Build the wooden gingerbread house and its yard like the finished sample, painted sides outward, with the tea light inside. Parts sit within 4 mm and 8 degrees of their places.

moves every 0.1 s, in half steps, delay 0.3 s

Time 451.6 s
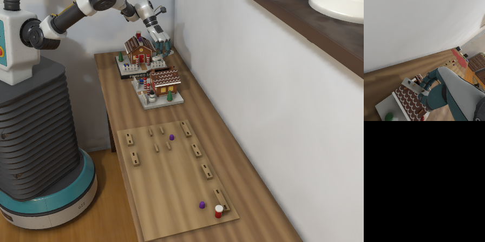C537 R486694633502600499571498429014t515533624i523562625m506562624r490543555l478542551e427611587

hold
Rt501512496
hold
hold
hold
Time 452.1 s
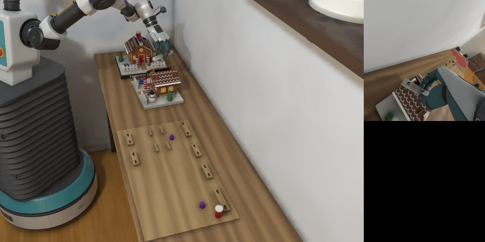C537 R486693633502600499571498429014t515533624i524561625m506562625r490543555l478542551e427610588

R498498496500504500500
R498500492500508500500
R499502488500516498500
R497504484500524498500
R497506478500530498500
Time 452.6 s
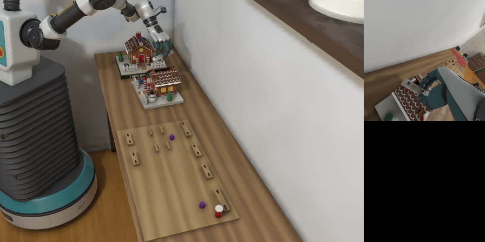C537 R486694633502600499570498428013t515533624i524561625m506562625r490543555l478542551e427610588

R497508474500534500500
R500510472500534500500
R499510474500534498500
R497512478500530498500t502512496i499494498
R497514482498524498500
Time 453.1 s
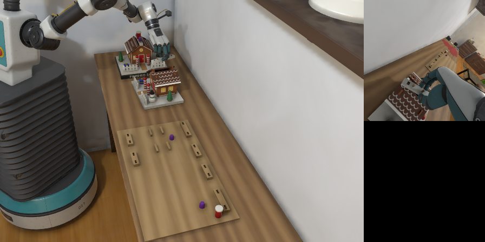C537 R486696628502600499551498414013t515533624i524561625m506562625r490543555l478542551e428611590

R499514488498514500500
R498512494500508500500
R498508498
R496506498
hold
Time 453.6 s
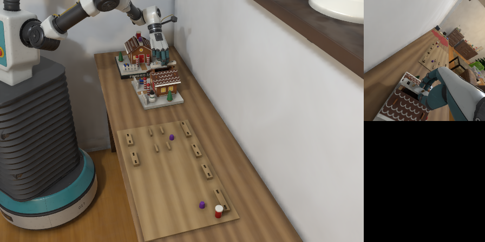C537 R486700623503600498533497406013t515533624i524561625m506561625r490543555l478542551e430613593

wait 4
R498496500
hold
hold
hold
R496496500500500502500
R496498500500498504500
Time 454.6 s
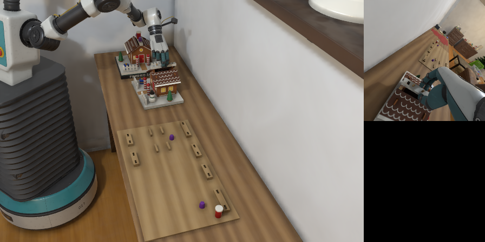C537 R486702623503600498532497405013t515533624i524561625m506561625r490543555l478542551e430614593

R498500500498498506500
hold
R498500500
R496500498
R496502498
R496502500
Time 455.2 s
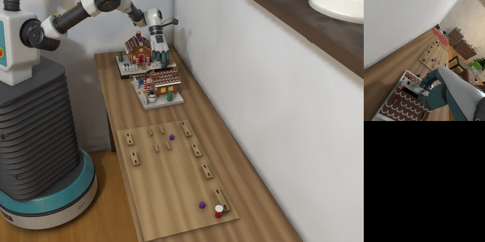C537 R486702623500600497533497406013t515533624i524561625m506561625r490543555l478542551e430614595

R496504500
R498506500
R498506498
R498506498
R496504500t503513496i498494498
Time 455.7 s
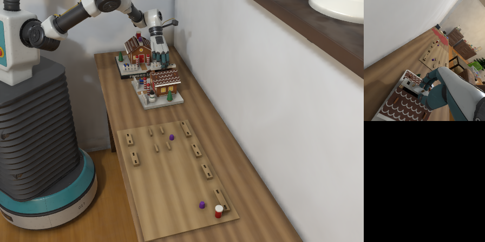C537 R486704623500600497533497406013t515533624i524561625m506561625r490543555l478542551e431614595

R496502500
hold
hold
Rt501507498i500497499m500497499
Rt500501500i501500500m500499500
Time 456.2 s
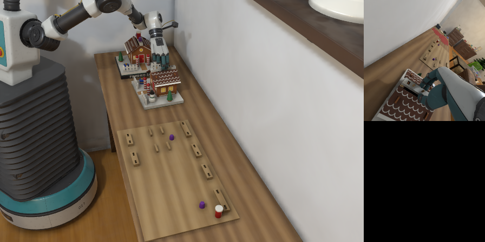C537 R486706623500600497533497406013t516533624i523561625m506561625r490543555l478542551e431615595

Rt500498500i500502500m500502500
Rt500496500i499504500m500504500
hold
Rt500497500i500503500r500499501l500500501
Rm500501500r500498504l501498504
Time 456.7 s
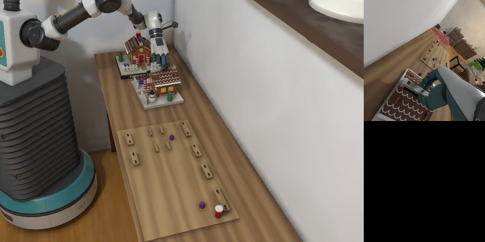C537 R486706623500600497533497406016t515531624i524562625m506563625r490543555l478542551e431615595

Rt500498500m500501500l500499503
R498494500t500498500i501502500m500502500r500499506l501498505
R498490500t500498500m500502500l500500503
R498480500r500500504l500500503
R496470498r500500502l500500502
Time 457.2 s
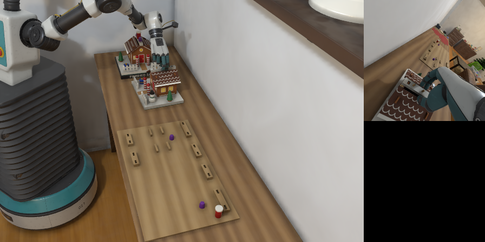C537 R486706623500600497533497406024t515528624i523566625m506566625r490541559l478540554e431615595

R496462498t500497500i500503500m500503500r500500502
R496458498l501500501
R498460500l501500501
R498470500r500499501
R498482500l500499501
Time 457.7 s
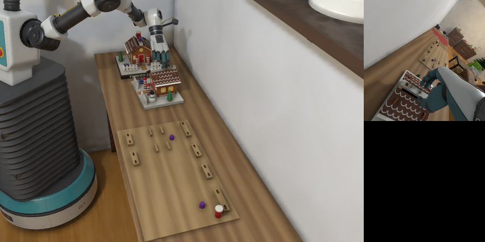C537 R486702623500600497533497406029t515525624i524569625m506569625r490541564l478540558e430614594

hold
hold
R496496500
hold
hold
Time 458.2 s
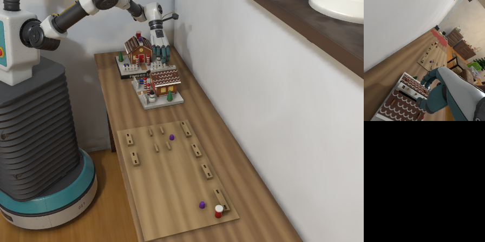C537 R486696623500600497533497406033t515523624i524571625m506571625r490540566l478539560e428611593

hold
B500499499
B498495496
B496489491
B495482485
B493477480
B491472476
B489467472
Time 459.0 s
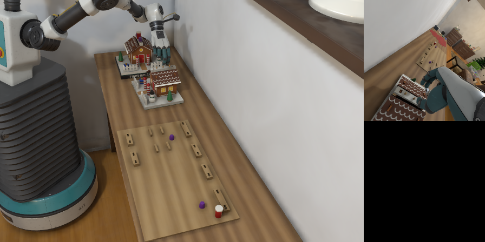C537 R488696618500600497531497405033t515523624i524571625m506571625r490540566l478539560e430611590

B487462468
B486459466
B485456463
B485454461
B484452459
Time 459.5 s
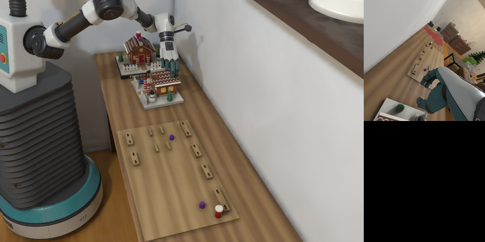C537 R499696587499600497522497402033t515523624i524571625m506571625r490540566l478539560e438612566

B483451458
B483451458
B483452459
B484454461
B485455462
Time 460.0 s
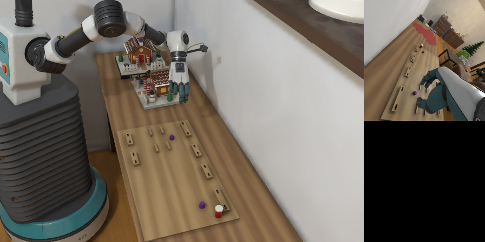C537 R510696538499600497507497400033t515523624i524571625m506571625r490540566l478539560e445611528

B486458464
B487461467
B488466471
B490470474
B492475479
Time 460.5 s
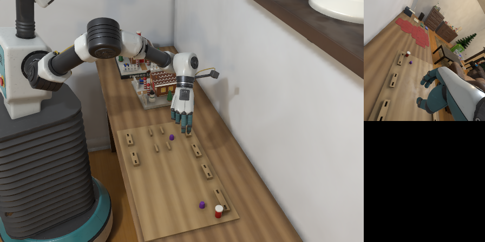C537 R513696491499600498493497400033t515523624i524571625m506571625r490540566l478539560e448611490

B494480483
B496486489
B498493494
hold
hold
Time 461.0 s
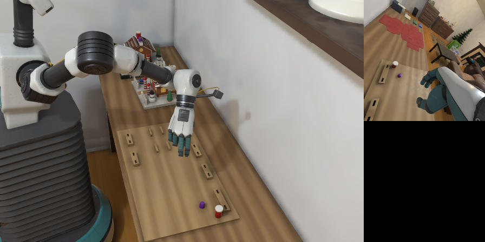C537 R511696464498600498485497401033t515523624i524571625m506571625r490540566l478539560e446611466

hold
hold
hold
R502504494500498500500
R507514488500496500500
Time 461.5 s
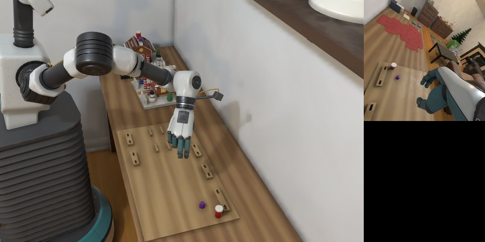C537 R511696463498600497485497401033t515523624i524571625m506571625r490540566l478539560e446611464

R515532477500494500500
R524546465502490498500
R531562454502488498500
R537570448502486498500
R539574444500486498500
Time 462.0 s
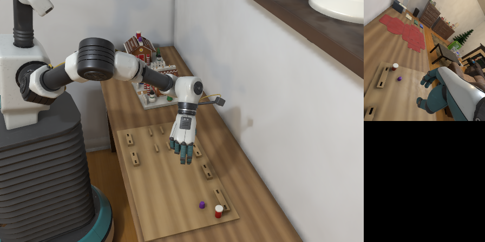C537 R514701459498600498487497401033t515523624i524571625m506571625r490540566l478539560e447614462

R537572448502486498500
R533566454502488496500
R526558461500490498500
R518542473500492498500
R511530485500494498500
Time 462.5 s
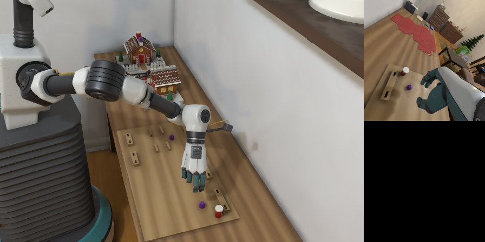C537 R523719446499600500499500400033t515523624i524571625m506571625r490540566l478539560e453627457

R502516492
R498508498
hold
R498498502
hold
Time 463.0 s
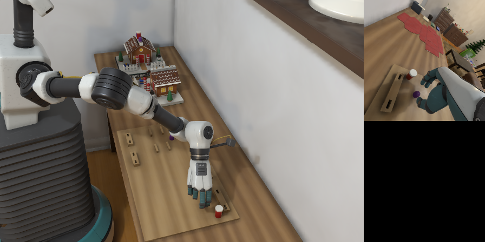C537 R527729441500600500504500400033t515523624i524571625m506571625r490540566l478539560e457634458

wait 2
R496498502
R496504502
R494512502
R494518502t500504500i500495500m500495500
R496520502
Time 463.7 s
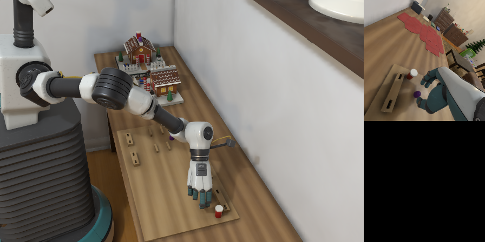C537 R527729441500600500504500400033t515523624i524571625m506571625r490540566l478539560e457634458

R498518502
R496514502t500502500
R496506502t500506499i499497499m500497499r500500498l501500498
Rt500501500i500499500m500499500r500501500l501500500
Rt500504499i499497499m500497499r500500499l500500499
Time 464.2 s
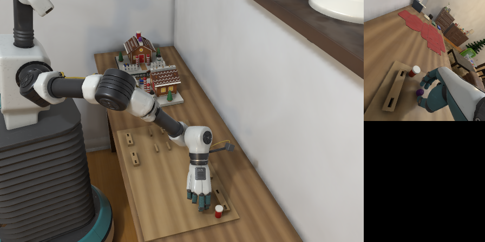C537 R527734442500600500504500400025t515527624i524566625m506566625r490540566l478539560e459636460

R496496500t500499500i500501500m500500501r500500501l500500501
Rt500504500i500499500m500498500r500500499l500500499
Rt500501501i501498501m500496501r500500501l500500501
Rt500502501
Rt500502500i500496500m500495500
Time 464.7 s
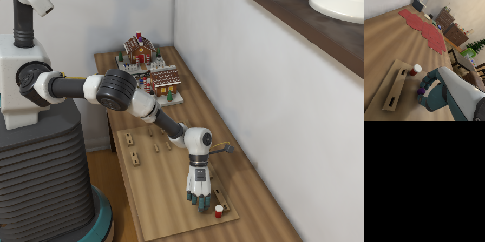C537 R527736442500600500504500400018t515531623i523564624m506564625r490540565l479539559e459637461

Rt500499500i500495500m500500499
Rt500501500i500499500m500499499
Rt500506499i499499499m500497499r500500499l501500499
Rt501511497i499497498m500495498r500500497l501500497
Rt501509498i499497499m500496499
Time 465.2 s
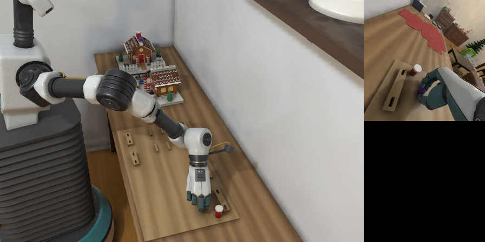C537 R527736442500600500504500400014t515531624i524561626m506560626r490540566l478539560e459637461

Rt501509497i499496499m500495498r500500497l501500497
Rr500500497l501501497
Rr500500497
Rm499495498r500500497l500500498
Rr500500497l500500498
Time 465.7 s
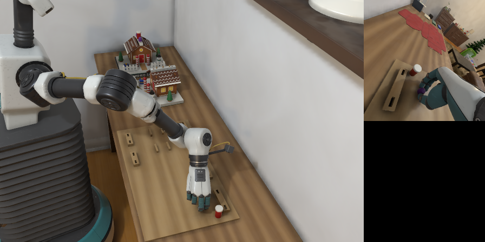C537 R527736442500600500504500400012t515533624i524561625m507559625r490540562l479539556e459637461

Rl500500498
R498490502t500509498i499495499m500495498r500501498l500501498
R496482502
R496466506l500501499
R493448510500496500500r499501499l500501499
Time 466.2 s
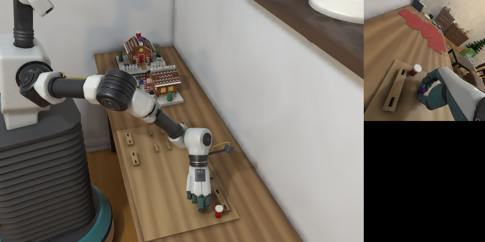C537 R527736442500600500504500400012t515533624i524561625m506559625r490540558l479540553e459637461

R491422518500492500500
R487404523500490500500
R484392529500488502500t501510497r500502499
R484386535500486502500t501511497i499495498m500494498
R486390535500488502500t501512496i499494498
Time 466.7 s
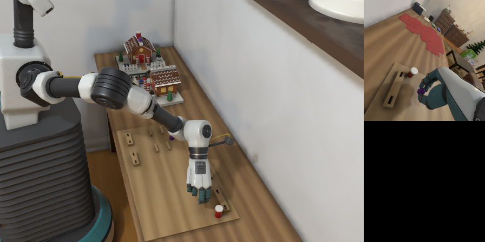C537 R526727444500600500507500400012t515533624i523561626m506559625r490541557l478541551e455633457

R488400531500488500500m500494497
R489422523500490500500
R491446518
R493468510500496502500
R496484504
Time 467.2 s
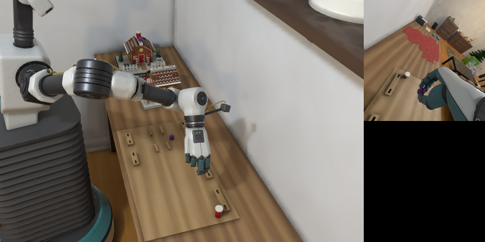C537 R524701451500600500517500401012t515533624i524561625m506559625r490543556l478541551e446622451

hold
R498496500
hold
hold
B501504506
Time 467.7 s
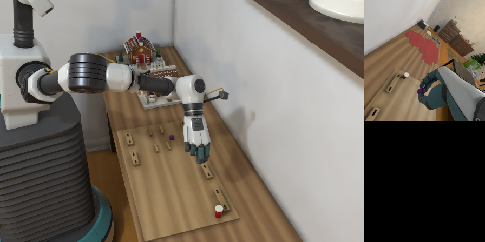C537 R523693453499600500521500402012t515533624i524561625m506559625r490543556l478541551e443619451

B502512518
B503521531
B503528543
B504535553
B504541562
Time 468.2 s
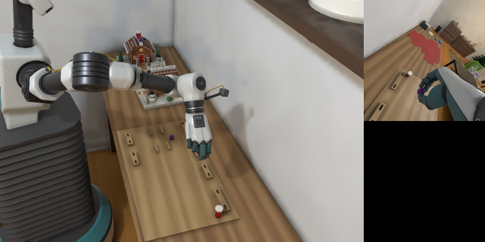C537 R524694461499600500524501403012t515533624i524561625m506559625r490543556l478541551e445619455

B505546570
R496496500 B505550576
B505551578
B504552578
B504551577
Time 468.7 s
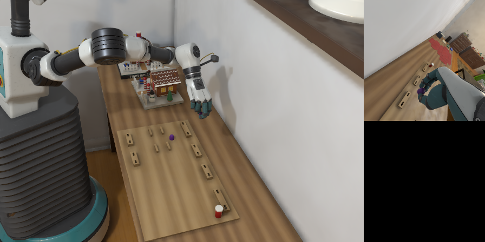C537 R526693520499600500545500410012t515533624i524561625m506559625r490543556l478541551e449619493

B504549575
B504544568
B504539560
B504532550
B503525539
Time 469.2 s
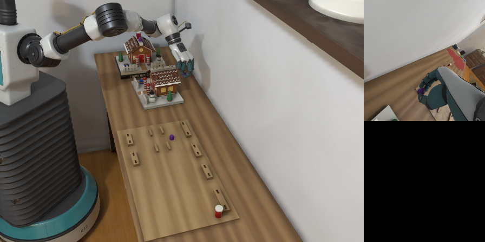C537 R509693592499600499568500426012t515533624i524561625m506559625r490543556l478541551e444619544

B503518527
B502509514
hold
R500498498502500500500
R498496498
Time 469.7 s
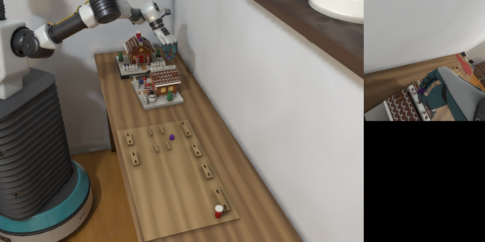C537 R492693628499600499578500437012t515533624i524561625m506559625r490543556l478541551e433619574

hold
hold
hold
hold
hold
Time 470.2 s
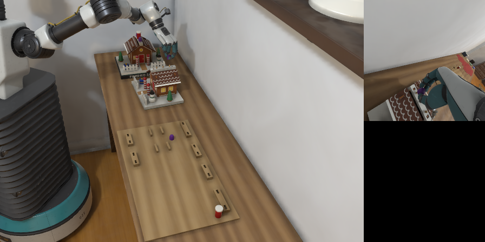C537 R493693628499600500578501437012t515533624i524561625m506559625r490543556l478541551e433619576

R498502494
R498506492
R501514490500502500500
R501518490
R501518490t500511497i500495498m499493497
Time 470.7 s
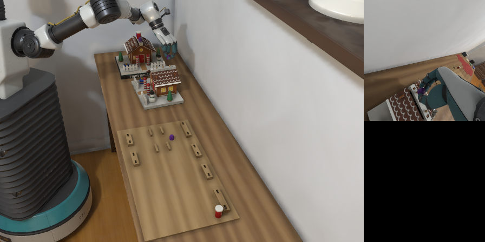C537 R493694628499600500578501437012t515533624i524561625m506559625r490543556l478541551e433619575

R498516494
R498510496
R496506498
Ri498493498
Rt501510497i498492498m500498499
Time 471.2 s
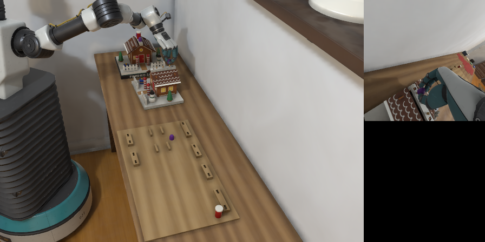C537 R493699626499600500578501437010t514534624i525561625m506556624r490543556l478541551e435623574

Rm500499500
hold
Rt503507498i498492498m500498500
hold
Rt503508498
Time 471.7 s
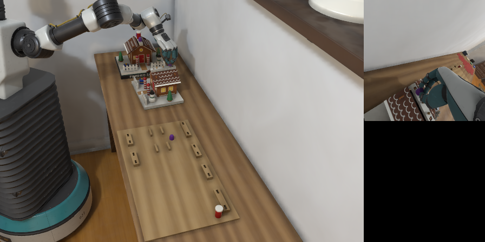C537 R493700626499600500578501437004t514537623i524561625m505553623r490543556l478541551e435623574

Ri498491498
hold
hold
Rt503507498i499491497
Rt503506499i499492497m501500501
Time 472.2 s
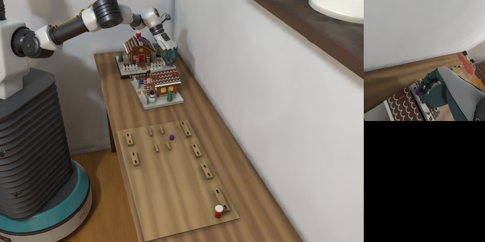C537 R493699626499600500578501437004t514537623i524560626m505551623r490543556l478541551e435623574

hold
Rt503505499i498494498m500501501
R498500500t503507498i498493498
R498504500t503508498m500500499
R496506498t503509497i499491497
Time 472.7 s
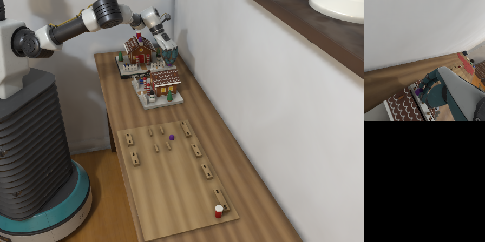C537 R493699626499600500578501437004t514536624i525559626m506551623r490543556l478541551e435623574

R496510498500502500500t504510497i498491497m500499500
R496512498
R496514498
R496516498498500500500
R496516498
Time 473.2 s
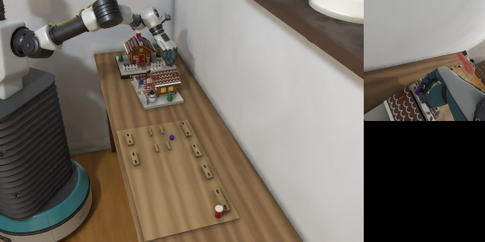C537 R493700626500600500577500436003t514537624i524560626m506550622r490543556l478541551e435623574

hold
R496508498
R496506498
R496504498
hold
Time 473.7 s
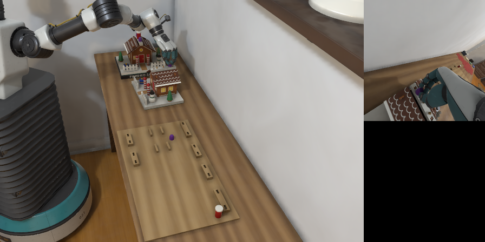C537 R493701626500600499577499436003t514537624i524560626m506549622r490543556l478541551e435623575

Rt505509497i498489496
hold
R498496498500500500500
hold
hold
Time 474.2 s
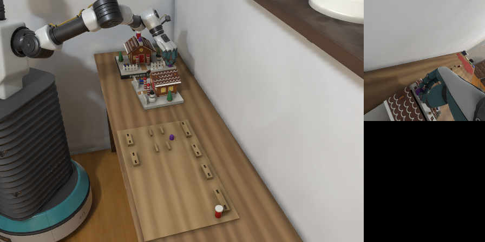C537 R493701626500600499577499436003t515537624i524560626m506549623r490543556l478541551e435624575

R496496500
hold
Rt502506498i499494498
Rt500501500i500498500
Rt500499500i500501500m500502500
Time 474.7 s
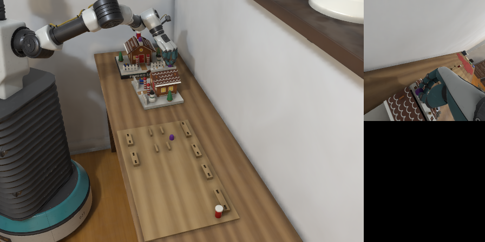C537 R493701626500600499577499436003t515536624i524560626m506550623r490543556l478541551e435624575

Rt500497500i500503500m500504500
Rt500497499i500504499m500504500
Rt501497500
Rt500499500i499500500m500506501r500498502l500499501
Ri499498500m500506502r500499504l500499503
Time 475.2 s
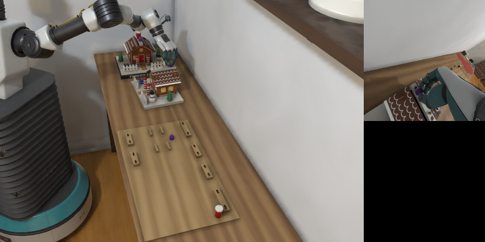C537 R493701626500600499577499436010t515534624i524563626m506553623r490543556l478541551e435623575

Rt500493500i500505500m500513502r500497505l501498506
R496494498r500499506
R496490498i500505500l500500503
R496478498r500501503l500500503
R496468498t500497500i500502500m501503500r500500502l500500502
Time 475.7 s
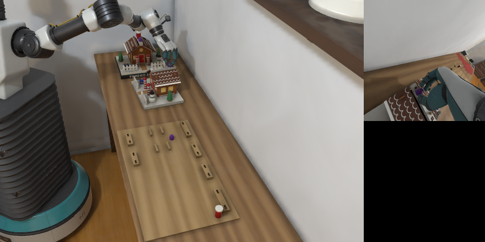C537 R493701626500600499577499436021t515529624i524566625m506564625r490540561l479539555e435623575

R498460498r500500502
R498462498m500502500l500500501
R498470500
R496480500
hold
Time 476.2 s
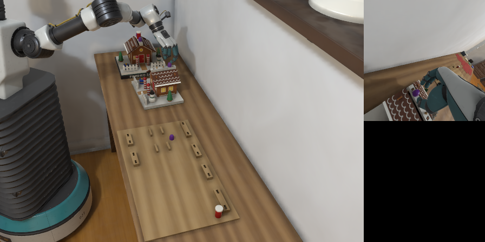C537 R493695626500600499577499436032t515523624i524571625m507570625r490540565l478539559e434622574

hold
hold
B499500498
B494497488
B487493472
B478490456
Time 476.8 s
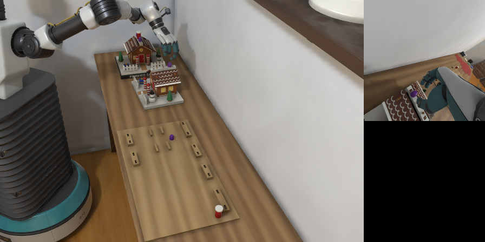C537 R493692626500600499577499436033t515523624i524571625m506571625r490541566l478539559e433620573

B471487443
B467485433
B466485430
R496496502500500500500 B467486433
B470487440
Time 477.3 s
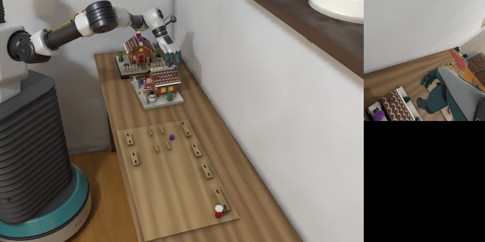C537 R498692596500600499569499428033t515523624i524571625m506571625r490541566l478539559e432621549

B477490452
B485493468
B493497485
hold
hold
